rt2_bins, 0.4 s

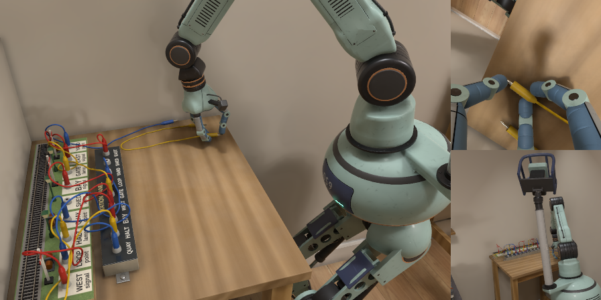R 316 -206 17, -23 1 -97, 97 -1 -23, 26, tips 0 -34 147, 13 7 147, -12 7 147. Base. Camera 557 744 612, -24 -80 -55, -96 29 0

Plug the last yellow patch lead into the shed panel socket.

0 129 128 129 129 189 128 209 128 128 128 128 128 128 128 128 128 128 128 128
